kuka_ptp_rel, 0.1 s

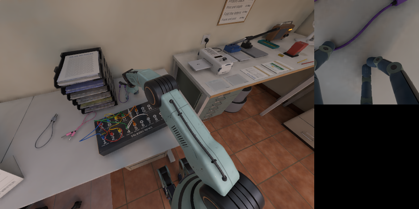R joints -14 54 54 -11 41 83, 712 158 755, 37 0 -93, 42 -89 16, 43, tips 0 -71 147, 7 4 147, -8 4 147. Torso joints 150. Base. Camera 53 184 1394, 58 -21 -79, -34 -94 0

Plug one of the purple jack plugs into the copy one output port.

PTP_REL {A1 0.48, A2 -1.46, A3 3.09, A4 -0.38, A5 -1.44, A6 0.71}
GRIP(43.3)
SET_thumb({thumb_x 0.0, thumb_y -1.6, thumb_z 0.5})
